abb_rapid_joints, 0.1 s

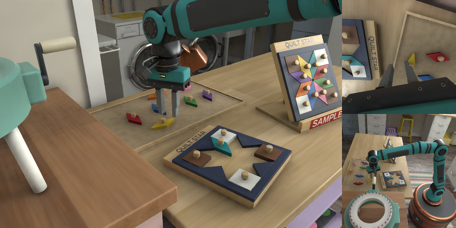R joints -15 15 89 0 75 69, 783 189 80, 0 0 -100, 81 59 0, 29. Base. Camera 185 498 418, 78 -41 -46, -48 -88 -3
MoveAbsJ [-14.8,15.5,89.4,-0.3,75.1,68.6], vmax, fine, tool0;
g_MoveTo 29.5;
Set_base [0.0,0.0,0.0];

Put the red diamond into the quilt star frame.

MoveAbsJ [-15.4,21.4,81.0,0.0,77.1,61.2], vmax, fine, tool0;
Set_base [0.0,-0.1,0.0];
